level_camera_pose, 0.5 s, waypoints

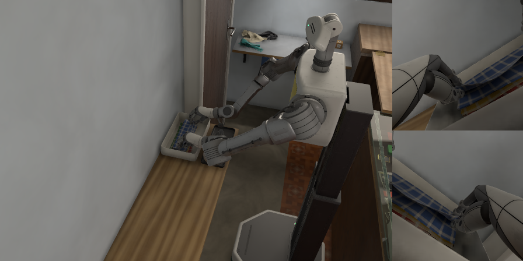R -5 1318 1579, -54 82 17, -80 -57 18, 0, tips 17 44 135, 25 57 136, 7 57 135, -12 60 132. L -58 1316 1380, -53 82 23, 79 57 -23, 0, tips 17 -44 134, 24 -58 136, 7 -57 135, -12 -60 132. Base. Camera 1371, 1 66 75, 100 -1 0
R499829645446582517420443518000t500500500i500500500m500500500r500500500 L485829595447582523579557477000t500500500i500500500m500500500r500500500 B500500500

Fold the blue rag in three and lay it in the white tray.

R500827644477597507407476527034t497482499i499518500m500518500r500516499 L487827595480597514593524473034t497518500i501482499m500482500r500484499
